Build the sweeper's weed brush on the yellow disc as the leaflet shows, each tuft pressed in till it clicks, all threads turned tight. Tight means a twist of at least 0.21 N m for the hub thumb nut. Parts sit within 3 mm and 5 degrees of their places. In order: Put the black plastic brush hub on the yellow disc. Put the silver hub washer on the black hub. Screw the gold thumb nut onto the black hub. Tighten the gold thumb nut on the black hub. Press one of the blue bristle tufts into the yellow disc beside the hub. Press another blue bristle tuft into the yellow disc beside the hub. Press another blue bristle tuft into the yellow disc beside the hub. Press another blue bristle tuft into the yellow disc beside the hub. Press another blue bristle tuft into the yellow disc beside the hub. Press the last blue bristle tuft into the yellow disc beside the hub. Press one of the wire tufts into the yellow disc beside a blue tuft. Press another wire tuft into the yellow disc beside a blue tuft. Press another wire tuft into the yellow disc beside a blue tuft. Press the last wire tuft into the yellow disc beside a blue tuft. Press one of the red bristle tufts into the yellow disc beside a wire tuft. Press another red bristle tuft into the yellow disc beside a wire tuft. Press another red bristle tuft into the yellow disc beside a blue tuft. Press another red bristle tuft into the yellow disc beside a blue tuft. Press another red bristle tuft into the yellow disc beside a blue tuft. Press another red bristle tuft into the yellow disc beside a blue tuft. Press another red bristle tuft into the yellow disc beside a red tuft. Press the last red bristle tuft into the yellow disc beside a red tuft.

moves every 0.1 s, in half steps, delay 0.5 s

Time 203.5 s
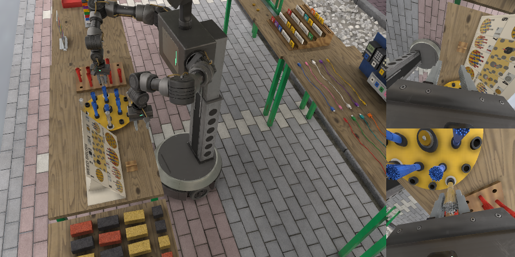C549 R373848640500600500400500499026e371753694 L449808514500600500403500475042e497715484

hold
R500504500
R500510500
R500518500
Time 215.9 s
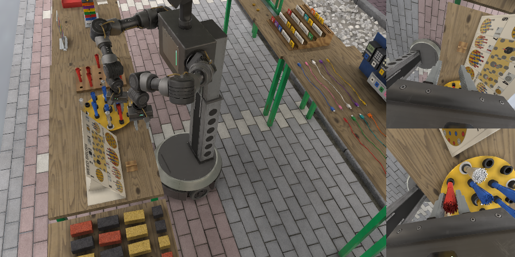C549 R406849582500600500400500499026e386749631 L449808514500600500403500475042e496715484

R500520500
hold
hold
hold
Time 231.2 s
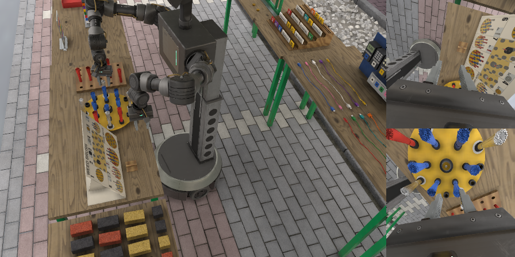C549 R382834626500600500400500499042e372740683 L449808514500600500403500475042e496714484

R519512618
R517520614
R515530608e550524610
R513542579e537530576
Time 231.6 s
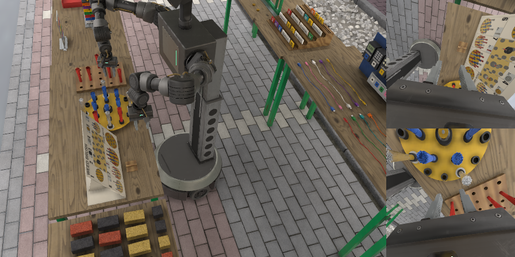C549 R386837649500600500400500499042e374742706 L449808514500600500403500475042e496715484

R507550545e520530540
R503542517e505526511
R500526504
R499510498
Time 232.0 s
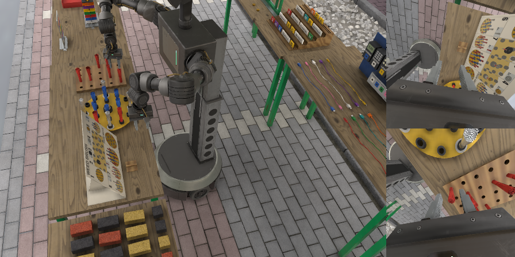C549 R389840672500600500400500499042e383747729 L449808514500600500403500475042e496715484

R500504500
hold
hold
hold
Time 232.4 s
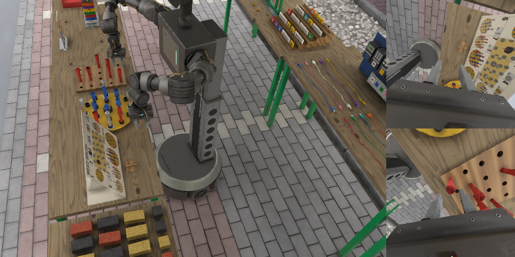C549 R391848681500600500400500499042e386751734 L449808514500600500403500475042e496715484

hold
R500530500
R500558500
R501574502
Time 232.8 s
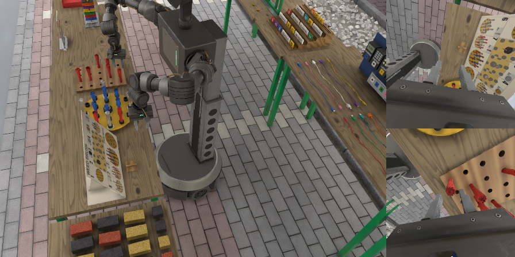C549 R391849681500600500400500499042e385752734 L449808514500600500403500475042e496715484

R500566500e498550497
R500548500e502542503
R500530500
R500512500
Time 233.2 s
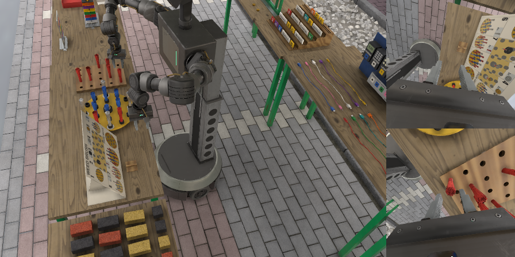C549 R391851681500600500400500499042e385753734 L449808514500600500403500475042e496715484

hold
hold
R500500500500500500471
hold
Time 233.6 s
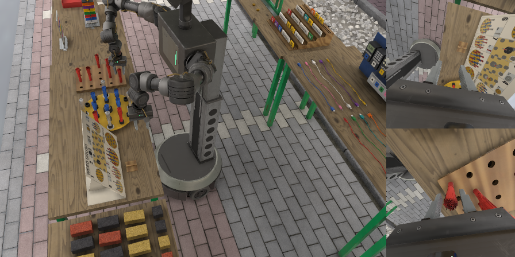C549 R391864681501600500400501499042e385763732 L449808514500600500403500475042e496715484

hold
hold
hold
hold
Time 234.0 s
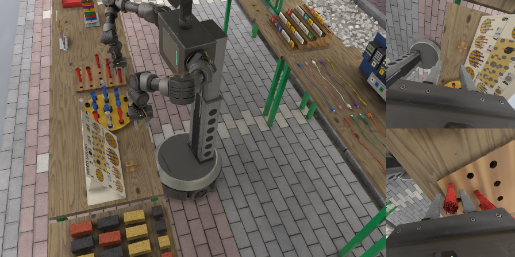C549 R391865681500600500400500499042e385764732 L449808514500600500403500475042e496715484

R501458497
R501416494
R501386483
R504384469e489430483
R504388446e476424454
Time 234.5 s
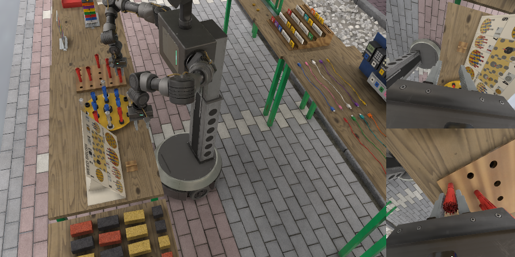C549 R391866681500600500400500499026e385764732 L449808514500600500403500475042e496715484

R505402429e468410426
R507416409e464412400
R511432397e466426385
R518446388e471442377
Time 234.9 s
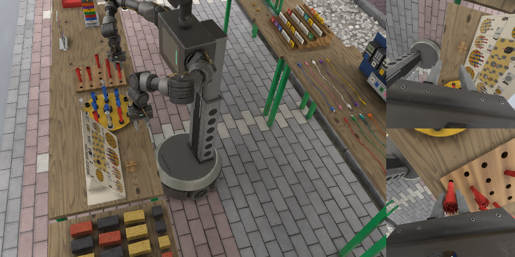C549 R391847678500600500400500499026e384753732 L449808514500600500403500475042e496715484

R521458386e479454374
R526468383e485464370
R531478382e493472368
R538486382e501480368
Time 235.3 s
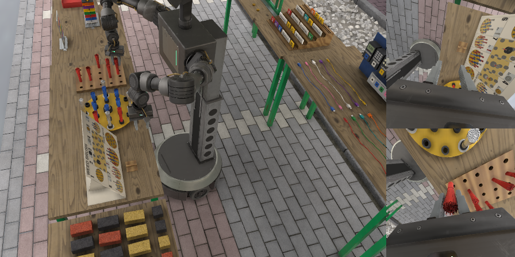C549 R392831664500600500400500499026e380741721 L449808514500600500403500475042e496715484

R542492382e507490371
R549502385e514500371
R552514390e520510372
R555532395e524526375
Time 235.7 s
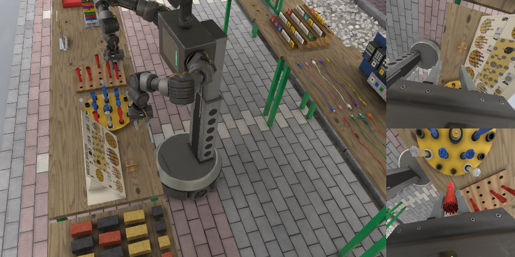C549 R397823638500600501400500499026e374729689 L449808514500600500403500475042e496714484

R551550405e525542385
R541578423e521562405
R529596444
R517594471
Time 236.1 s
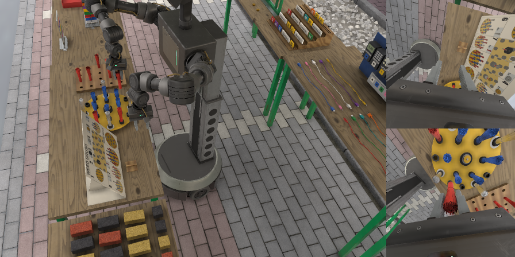C549 R406823615500600501400500499026e377729662 L449808514500600500403500475042e496715484

R507580489
R500552500
R499530503
R499512503
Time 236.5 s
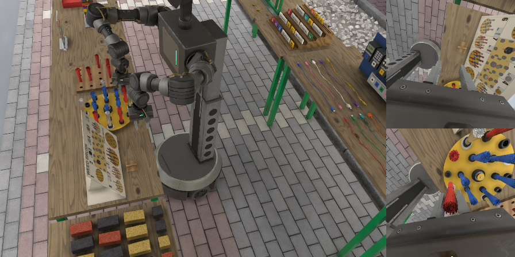C549 R414836599500600501400501499026e381740642 L449808514500600500403500475042e496715484

hold
hold
hold
hold
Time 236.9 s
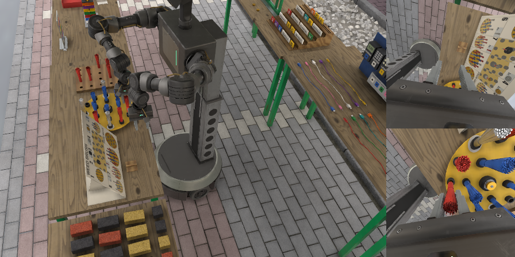C549 R415848597500600500400500499026e382749638 L449808514500600500403500475042e496715484

hold
R500506500
R500512500
R500518500
R500518500
R500520500
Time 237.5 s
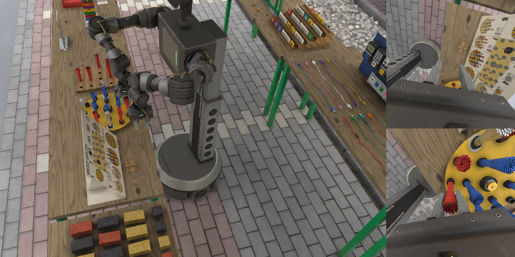C549 R415849598500600500400500499026e381750639 L449808514500600500403500475042e496715484

R501520502
R501514502
hold
hold
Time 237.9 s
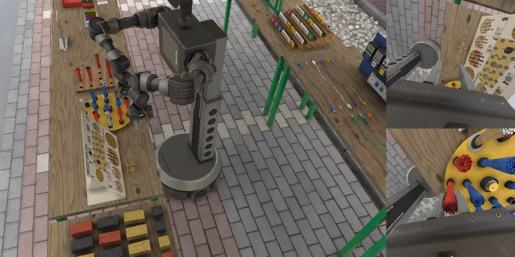C549 R415852598500600500400500499026e381753638 L449808514500600500403500475042e496715484

hold
R500512500
R500524500
R500532500
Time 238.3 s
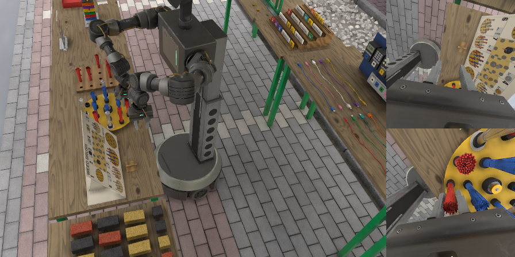C549 R415855598500600500400500499026e382755638 L449808514500600500403500475042e496715484

R500532500
R498536501
Re502518496
R499524503
R499510503
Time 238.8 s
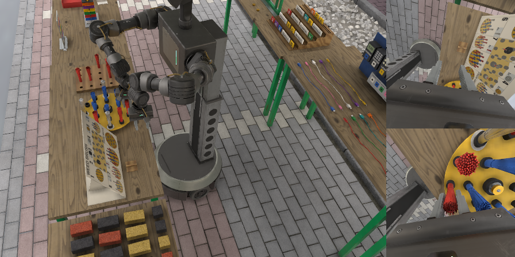C549 R415856598500600500400500499026e382757638 L449808514500600500403500475042e496715484

R499502503
R499496503
R501494502
hold
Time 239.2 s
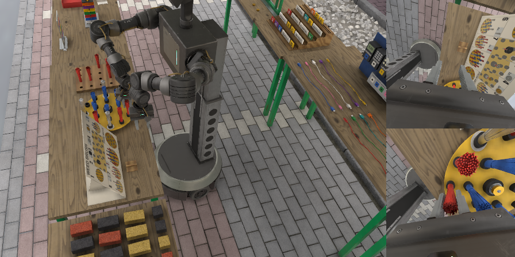C549 R415857598500600499400500499026e382757638 L450808515500600500403500475042e496715484

R500494500
hold
hold
R500494500500500500516
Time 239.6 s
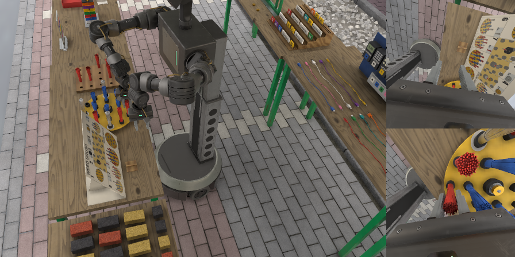C549 R415857598500600500400500499026e382756638 L449808514500600500403500475042e497715484

hold
hold
hold
hold
hold
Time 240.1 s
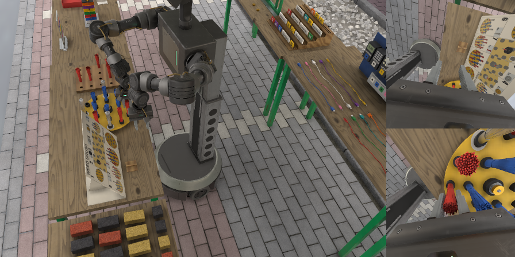C549 R415857598500600500400500499026e382756638 L449808514500600500403500475042e496715484

R500464500
R500424500
R498394504
R495394515e496412528
R480416543e488426552
R465448573e473450582
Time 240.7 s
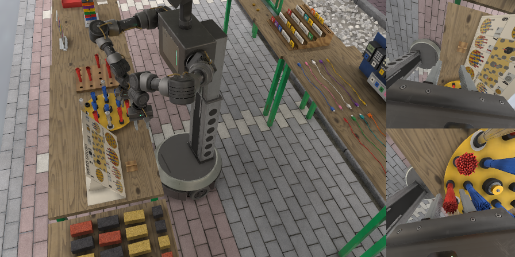C549 R415856598500600500400500499042e382755638 L449808514500600500403500475042e496715484

R452480598e464478605
R449500604
R448508605
R451510603
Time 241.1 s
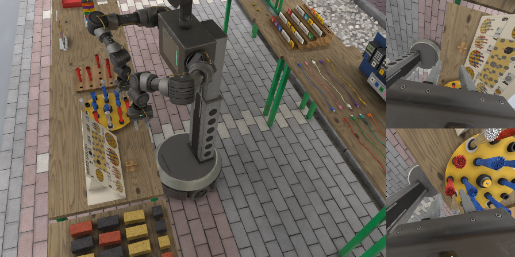C549 R415836599500600500400500499042e380738644 L449808514500600500403500475042e496715484

R451510603
R451510603e492508625
R449510604e501506627
R449510604e509508629
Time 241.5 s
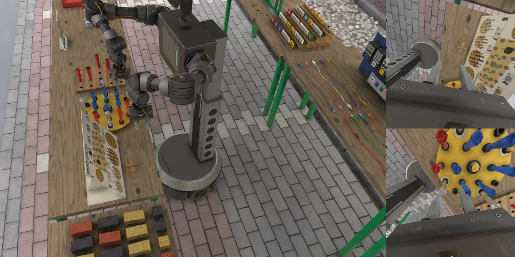C549 R406832618500600500400500499042e374736665 L449808514500600500403500475042e496715484

R449510604e518514628
R451510603e526516625
R450510602e534514623
R450510602e540514614
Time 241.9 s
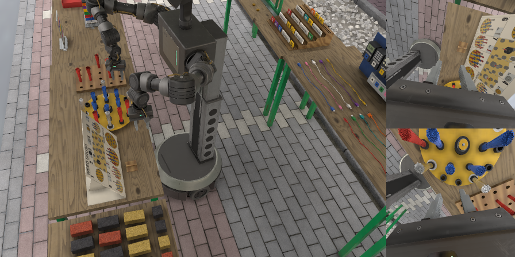C549 R396834638500600500400500499042e372738690 L449808514500600500403500475042e497715484

R449510604e547516610
R451510603e549518599
R452520601e548524585
R455532591e543526572
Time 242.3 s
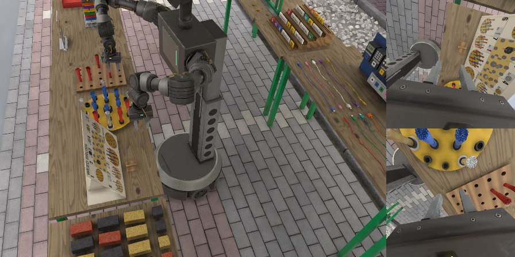C549 R386836659500600500400500499042e377741716 L449808514500600500403500475042e496714484

R467544568
R481550538
R492542514
R497524502
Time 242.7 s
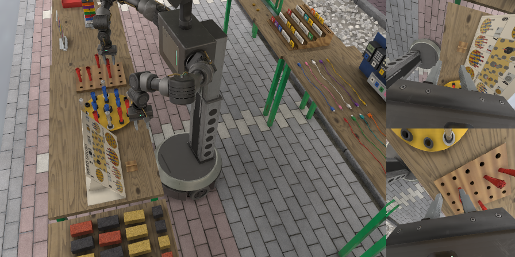C549 R378838677500600500400500499042e385744732 L449808514500600500403500475042e497715484

R499510498e500516500
R502504499
hold
hold
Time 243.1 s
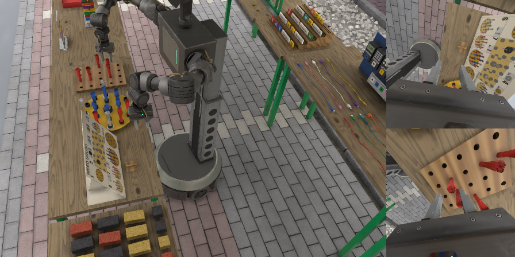C549 R371847691501600500400501499042e390750741 L449808515500600500403500475042e496714484

hold
hold
R500528500
R500558500
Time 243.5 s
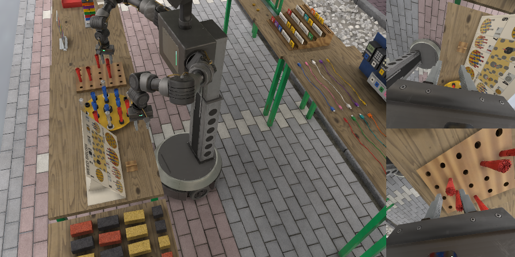C549 R371850691500600500400500499042e391752741 L449808514500600500403500475042e497715484

R500574500
R497566499
R499548498
R502528499
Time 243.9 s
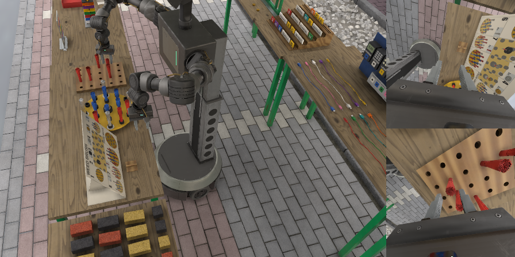C549 R371851691500600500400500499042e390753741 L449808514500600500403500475042e497715484

R502512499
hold
hold
R500500500500500500471
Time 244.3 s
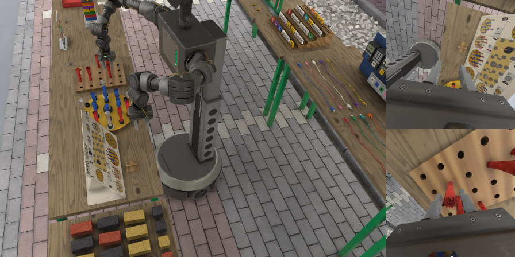C549 R371864691500600500400500499042e388759738 L449808514500600500403500475042e497715484

hold
hold
hold
hold
hold
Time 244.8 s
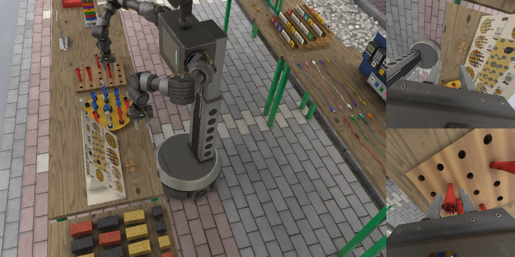C549 R371866691500600500400500499042e388760737 L449808514500600500403500475042e497715484

R499460498
R499422491
R495398470
R496400448
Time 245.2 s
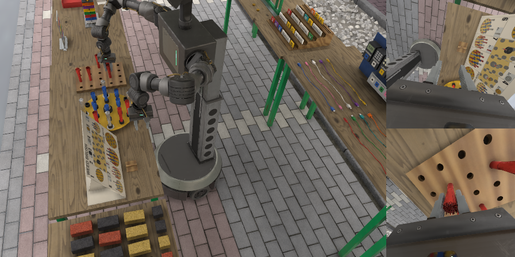C549 R371866691500600500400500499026e388760737 L449808514500600500403500475042e497715484

R491410425
R489422410
R489436399e456456414
R489444394e459444403
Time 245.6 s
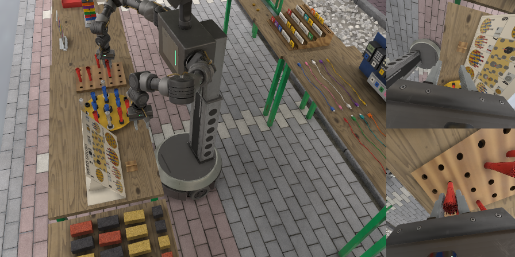C549 R370854689500600500400500499026e389755739 L449808514500600500403500475042e496715484

R489452391e464446396
R488456390e470458399
R488460385e475470398
R488466385e480476395
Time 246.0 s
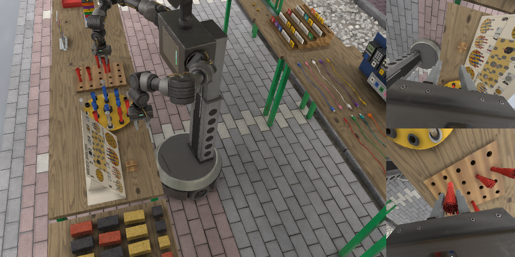C549 R369839675500600500400500499026e384749731 L449808514500600500403500475042e497715484

R488470385e488466390
R488474385e496462387
R487474384e502470386
R488480385e506484388
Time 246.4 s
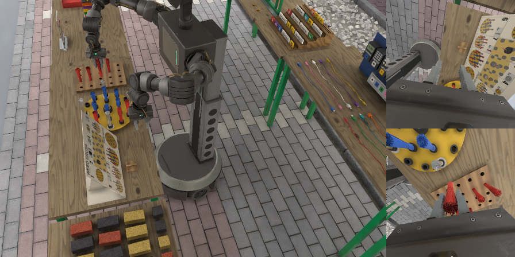C549 R366829651500600501400500499026e375738706 L449808514500600500403500475042e496715484

R487486384
R487492384
R488504383
R488516385
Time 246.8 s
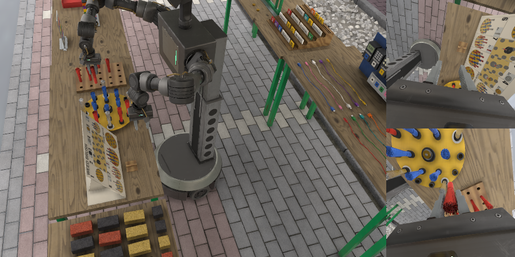C549 R363823628500600501400500499026e374731684 L449808514500600500403500475042e496714484

R488538390498500501500
R489558403
R491582425
R493598448
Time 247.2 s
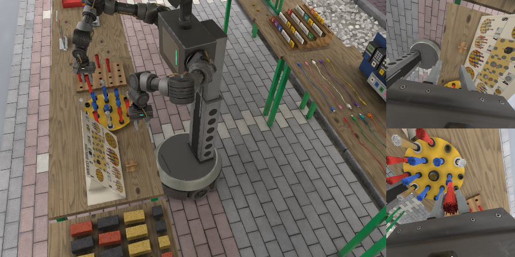C549 R360822605501600501400501499026e376732660 L449808514500600500403500475042e496714484

R496594474
R497576492
R497548502
R499528503
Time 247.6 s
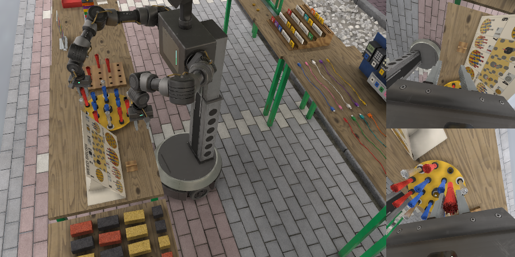C549 R358832585501600500400501499026e382742639 L449808514500600500403500475042e496714484

hold
R500504500
hold
hold
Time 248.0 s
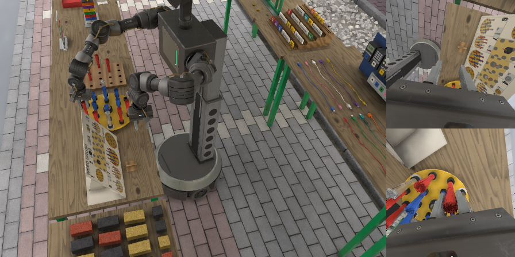C549 R358847582500600500400500499026e385754632 L449808514500600500403500475042e496714484

hold
R499506503
R499512503
R499518503
